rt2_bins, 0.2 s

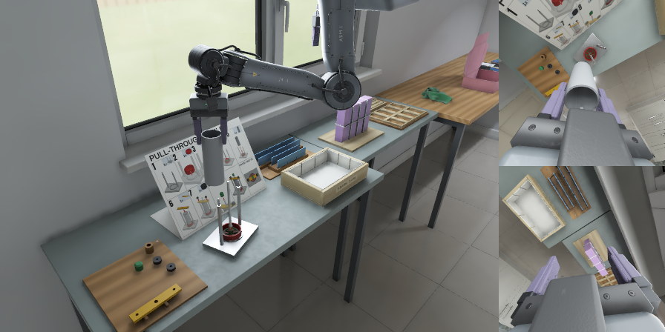R 289 -224 475, 0 0 -100, 86 -50 0, 94. L 201 521 370, 0 1 -100, -77 -64 -1, 57. Base. Camera -437 1136 799, 55 -66 -51, -78 -63 -2

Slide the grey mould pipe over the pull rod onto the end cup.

0 128 128 128 128 128 128 0 122 105 121 128 128 128 116 128 128 128
